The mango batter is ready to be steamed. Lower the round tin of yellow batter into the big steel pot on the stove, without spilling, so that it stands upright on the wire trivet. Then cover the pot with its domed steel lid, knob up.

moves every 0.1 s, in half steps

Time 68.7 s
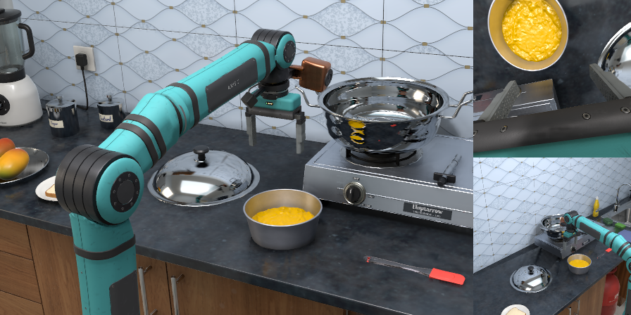C524 R514669636500600500413500549110

R499498499500500500481
R490506493504500496500
R477520486511498488471
R457538473518496478500
R436558460525494471481
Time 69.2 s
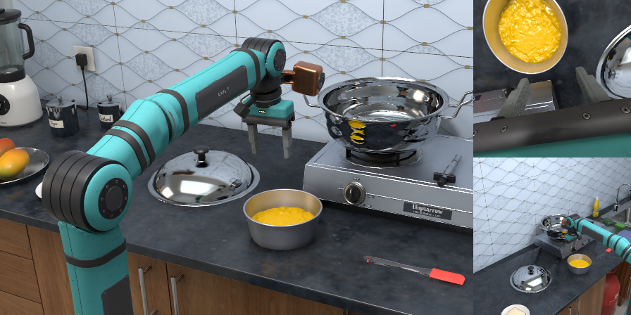C524 R510673634507600506412503548061

R423574453528494465500
R417586451530494465488
R430596460530494465500
R450606474528494468500
R477604492521494476500
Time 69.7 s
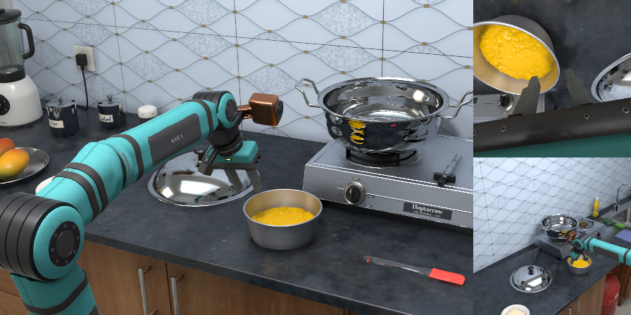C524 R496692626530592526413515546040

R500592508512496484500
R514574517507498493500
R517558517
R514540511
hold
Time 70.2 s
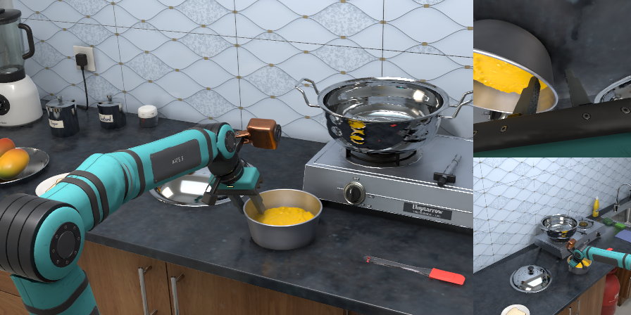C524 R499706629533589530413517546040

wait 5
R499496499
hold
hold
hold
R500498497501500499460
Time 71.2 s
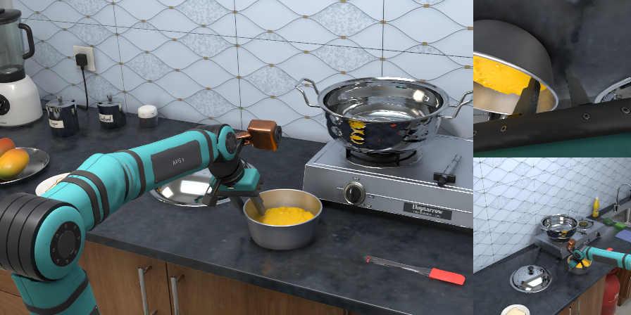C524 R499706629533589530413517546038

hold
hold
hold
R499492499
R499474499499500499500
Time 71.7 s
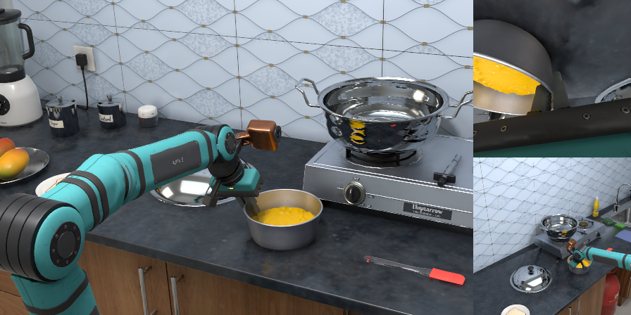C524 R499706629534589530413518546005

R500448497498500496500
R500412497497500494500
R500380494496500490500
R500358497
R500348497498500493500
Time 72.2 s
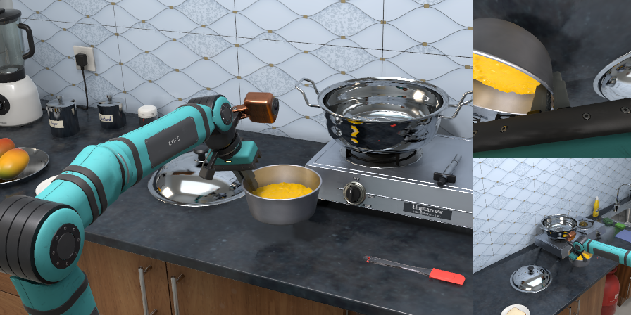C524 R499687629536589528414520546005

R503346500
R507346504
R516348512
R527352521
R542360532498502496500
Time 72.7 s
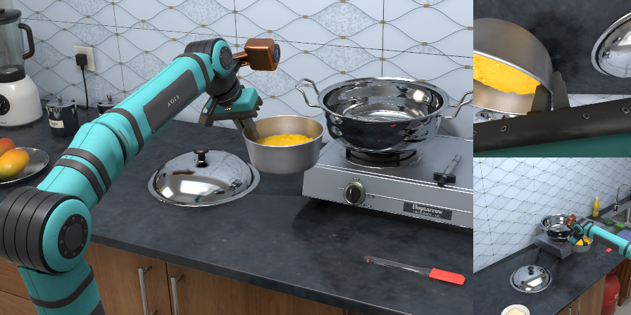C524 R502657631536589528414520546005

R556370543
R572386558
R586406569
R599428579
R608448584
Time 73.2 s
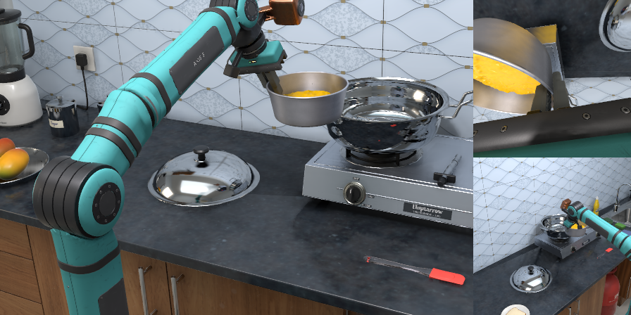C524 R518637644536589528414520547005

R612466588500502494500
R614480590
R614488590
R614494590500502497500
R614494590
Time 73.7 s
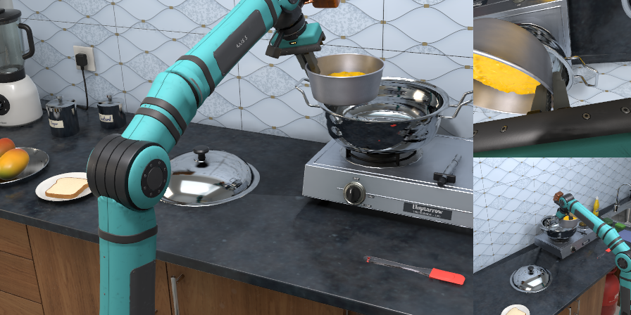C524 R541634663537589527415520548005

R614496590
R609498585
R599502579
R579510562
R555514544
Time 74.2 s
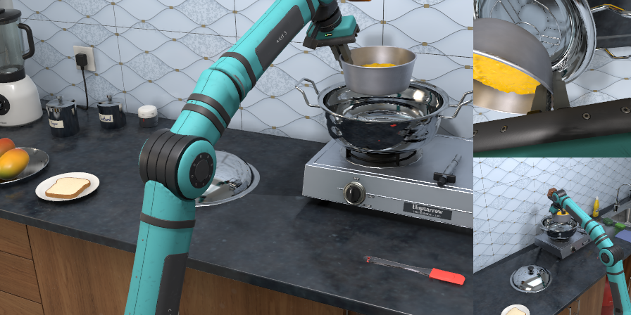C524 R562636680536589527415520548005

R530510523
hold
hold
hold
R497498497497500494500
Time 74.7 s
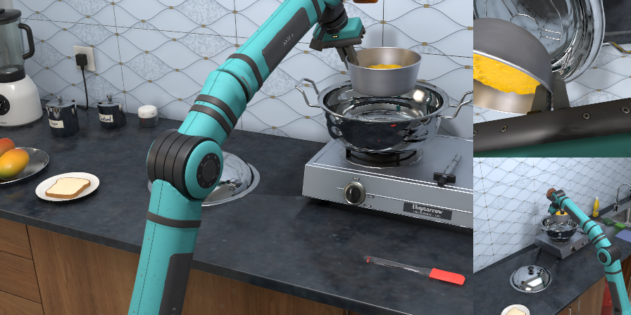C524 R565638682537589528415520548005

R497512497
R497532497
R499556499
R499574499
R499578499498502496500
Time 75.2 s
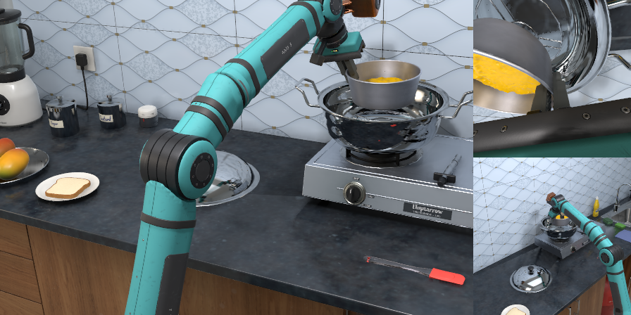C524 R565648682537589528415521548005

R498572496
R497554494
R496540496
R497530497
R497522497
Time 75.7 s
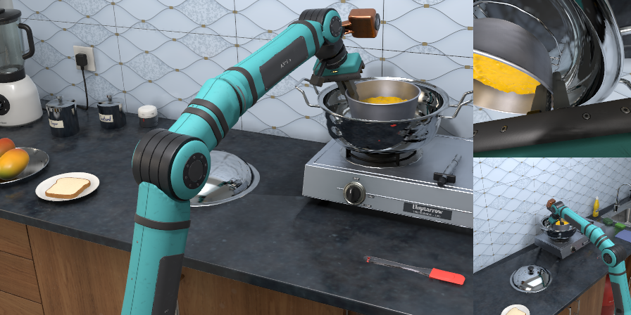C524 R565660682538589527415521549005

R497512497
hold
hold
hold
R499498499500500500523
hold
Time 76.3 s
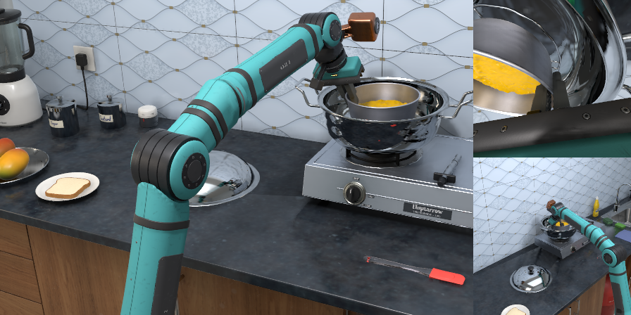C524 R565661682538588527415521549008

hold
hold
R497496497
R490478493
R480456486
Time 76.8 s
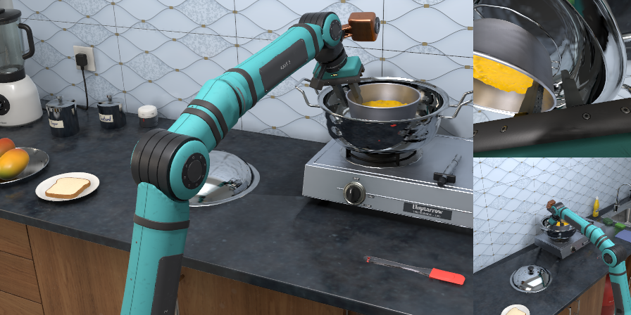C524 R565660682538589527415521549028

R467426477
R453406471
R425404475
R399420484501498501500
R374446495504496501500
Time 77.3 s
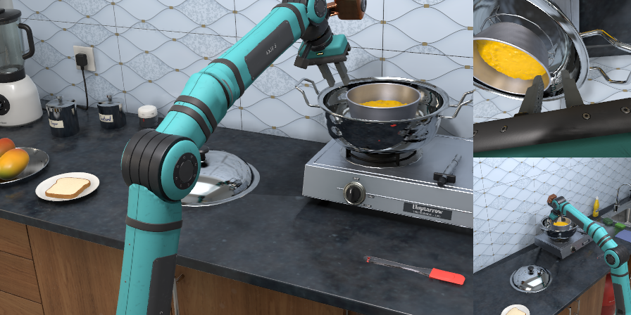C524 R554645678538588527415521549028

R363468504507494501507
R356486511510494504500
R355496516510494504508
R355506516511492505500
R356516517511492505509
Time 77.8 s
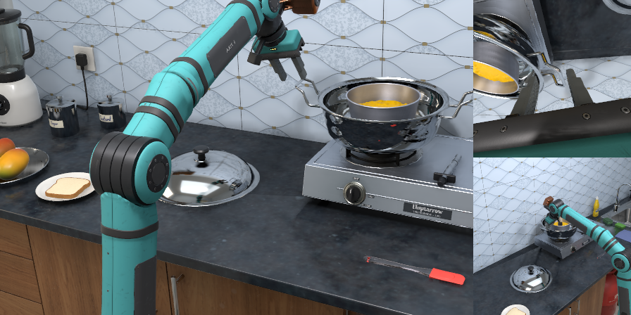C524 R525641680535587534413517546044

R359530517513492507500
R362542517513492507509
R366556515514492508500
R372566515514490508508
R379576514513490507500
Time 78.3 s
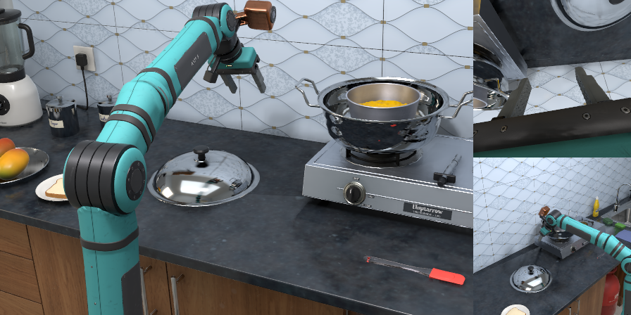C524 R498650684530585544410510543069

R384584514513492507506
R389592512510492507500
R393596511510492507500
R397596509510492507500
R403590509509494505500
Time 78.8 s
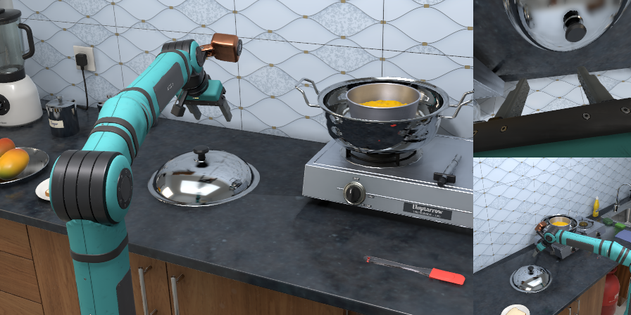C524 R475669687524582551408503538075

R418574507507496504500
R436558506506496503500
R462536502
hold
hold
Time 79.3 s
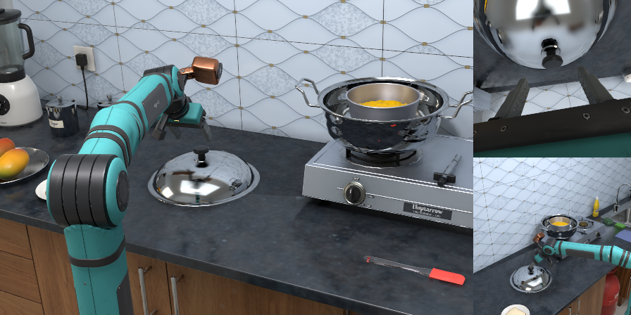C524 R463681688522581555407501536075

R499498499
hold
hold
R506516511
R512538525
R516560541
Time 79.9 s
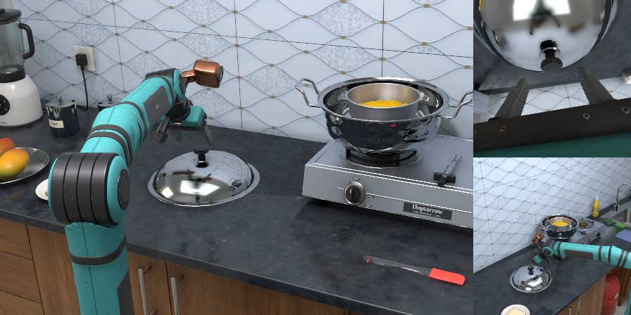C524 R464684691521581555407500536075

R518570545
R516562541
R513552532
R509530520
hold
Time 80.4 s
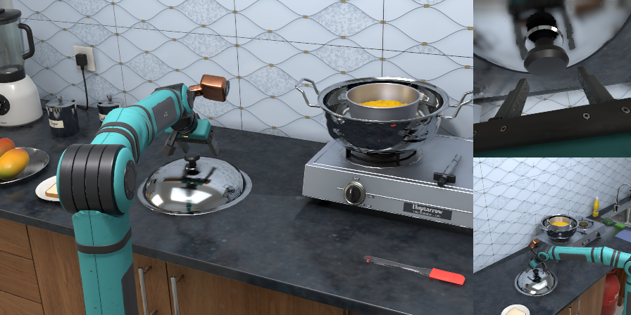C524 R466696698521581555407500536075

R501502501
hold
hold
R500476497
R498454493
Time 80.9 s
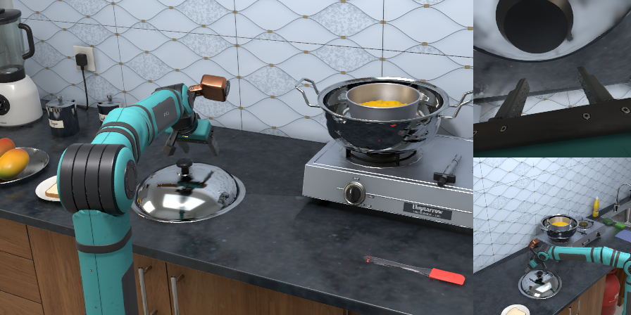C524 R467694699521581555407500536075

R490436473
R478436448
R467454424
R460482412
R469520431
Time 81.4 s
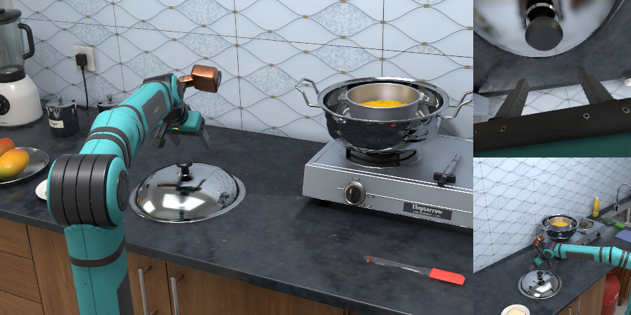C524 R461686687521581555407500536075

R482548464
R497558492
R503554506
R503532506
hold
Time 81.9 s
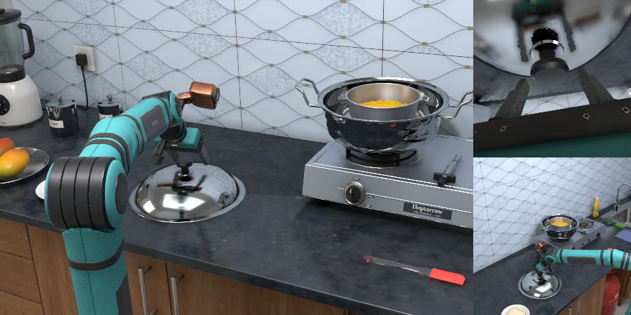C524 R460696685521581555407500536075

hold
hold
R500478497
R498458496
R494438483
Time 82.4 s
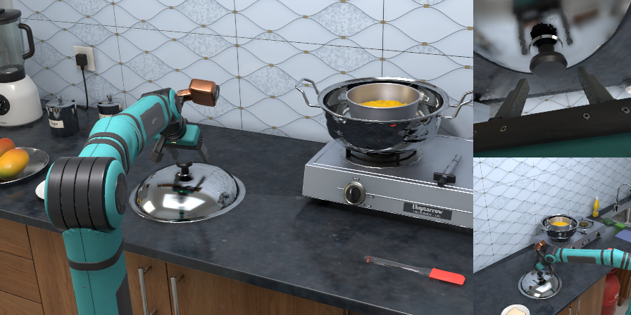C524 R460692685521581555407500536075

R487436468
R479458452
R475488445
R481524459
R491546483
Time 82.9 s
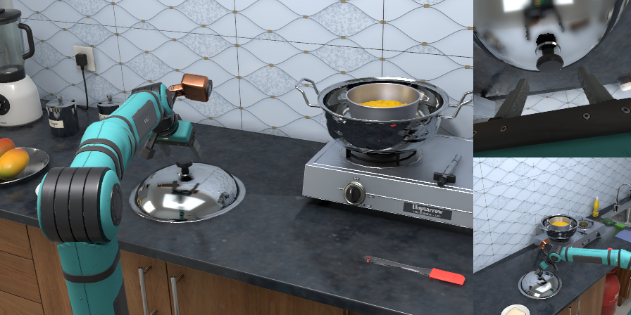C524 R456688677521581555407500536075

R500552503
R504546510
R503528506
R501512501
hold
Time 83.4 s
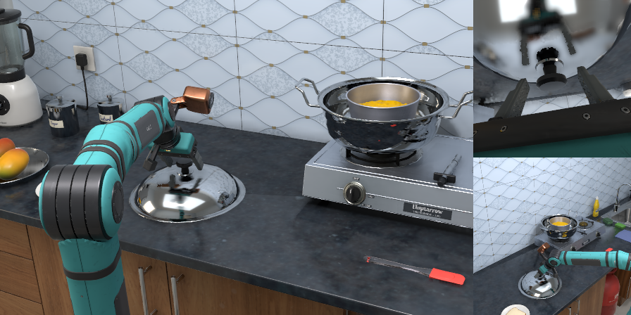C524 R457696679521581555407500536075

hold
hold
R500498497500500500460
R500498497500500500460
R500498497500500500460
R500498497500500500460
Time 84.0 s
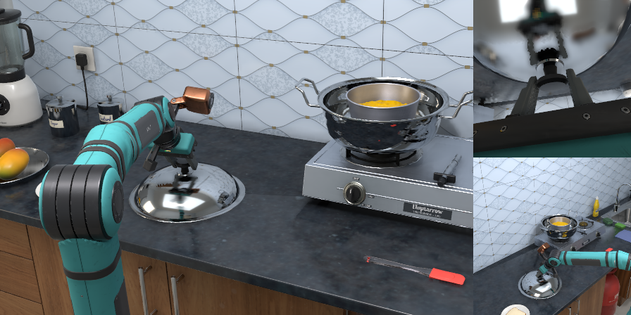C524 R457696679521581555407500536043

R500494497500500500490
R500476497500500500490
R500450497500500500490
R500412497
R500382497501502501500
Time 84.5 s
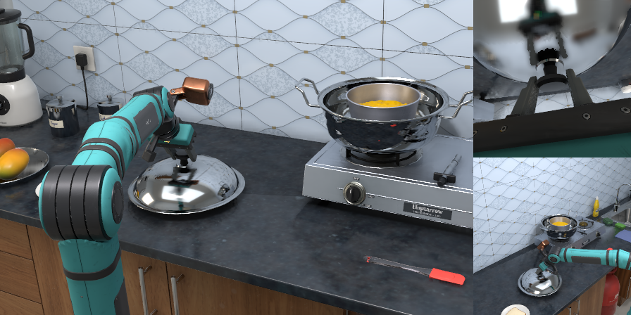C524 R457688679521581554407500536043

R500364497501504501500
R503356497
R507352498501506499500
R513352498501508499500
R523354497501508499500
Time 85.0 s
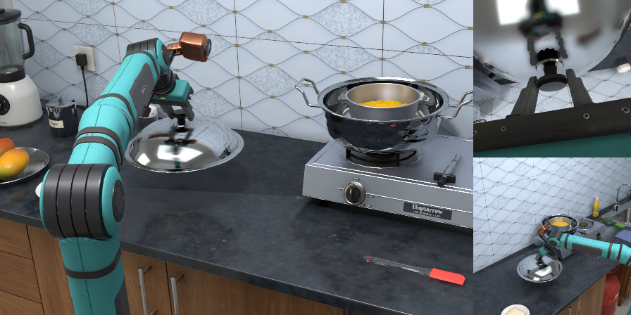C524 R458659679523581554408500540043

R532356495501508499500
R548362493500508500500
R562366493501510499500
R579378493503512500500
R595392494503512500500
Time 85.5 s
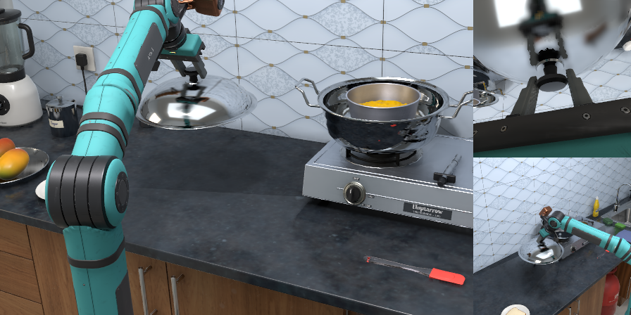C524 R469633678527581552411500546043

R612408491501512499500
R624426492501510499500
R634444490501510499500
R640460490501512499500
R644476489501512499500
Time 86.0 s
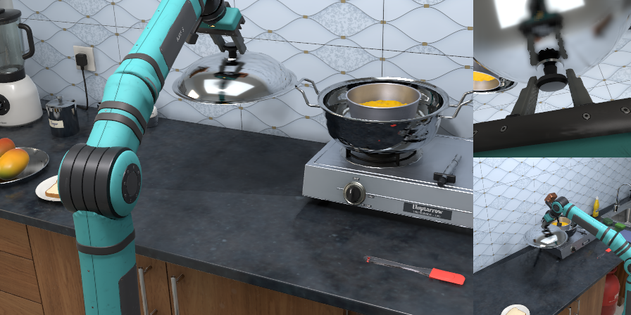C524 R495620677530581550415500552043

R644488489500512500500
R645496490500512500500
R645500490501512499500
R645502490500510497500
R644502489500510497500
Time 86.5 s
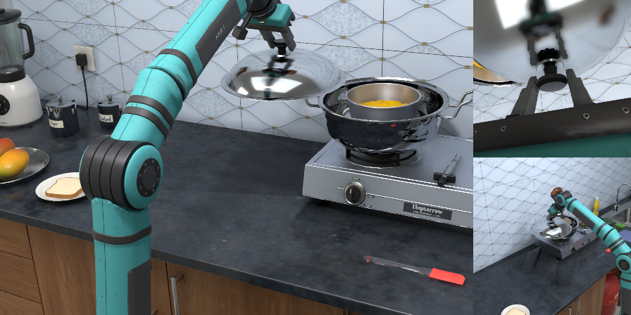C524 R525620675534581548419500558043

R644502489500510500500
R645502490501510499500
R645502490501508499500
R644502491501508499500
R643502490
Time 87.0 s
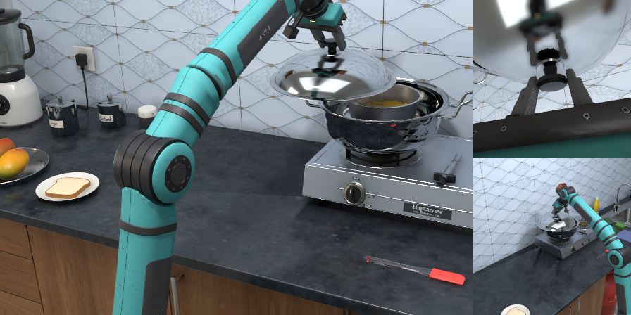C524 R555621674537581546422499563043

R643504490
R637514490
R624526492
R589538494
R554542496
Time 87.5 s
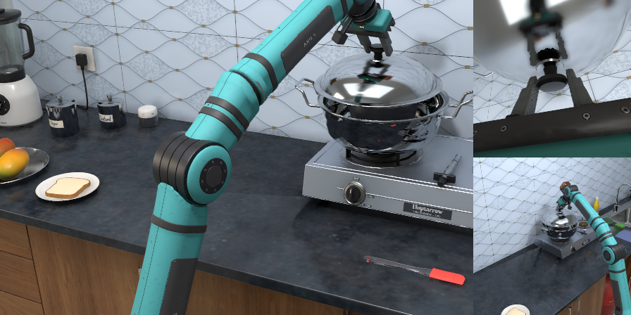C524 R580627672537581546423499563043

R521532495
hold
hold
hold
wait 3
R494494500
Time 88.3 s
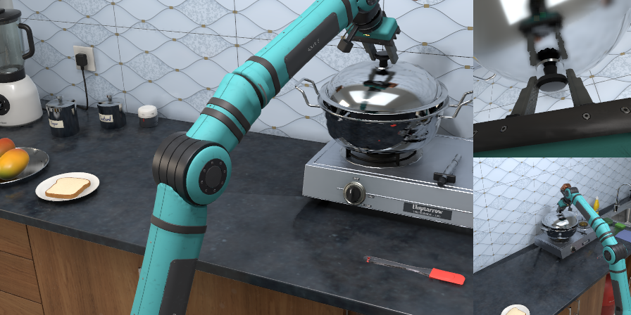C524 R582630672537581546423500564043

hold
R494494500
hold
hold
R496504499
R496514499
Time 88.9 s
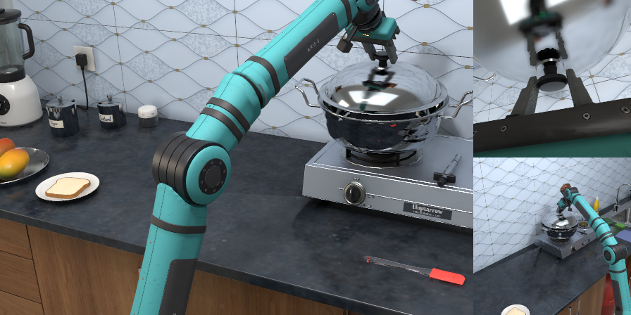C524 R582631672537581546423500564043

R496518499
R496518499
R496514499
R496512499
R497508497
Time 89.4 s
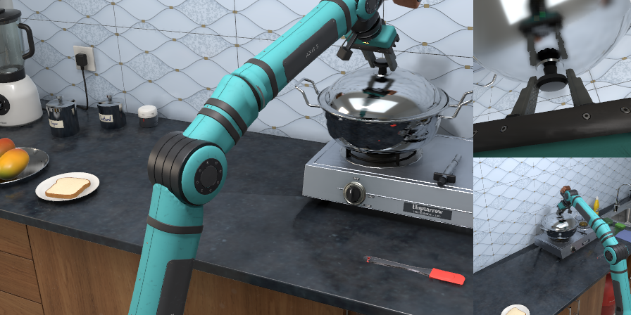C524 R582635672537581546423500564043

hold
hold
R496496499
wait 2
R496498499500502500522
hold
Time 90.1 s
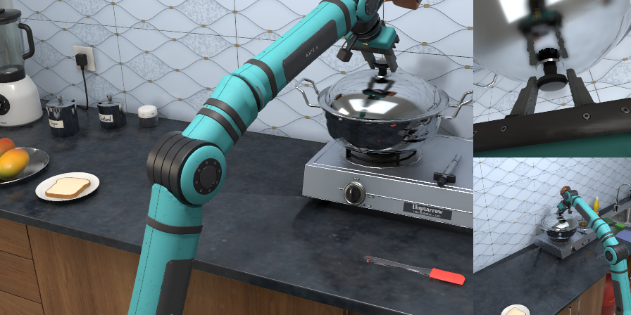C524 R582636672538581545423500564055

R497498500
hold
R493490496500500500515
R486474486
R473454471500500500515
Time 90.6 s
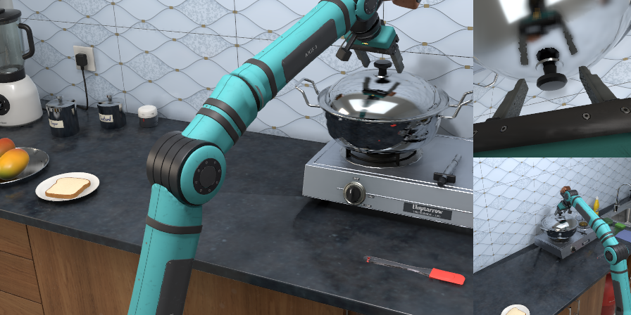C524 R581635672538581545423500564080

R459436453
R445432436500500500515
R432434421
R423444412
R423458410
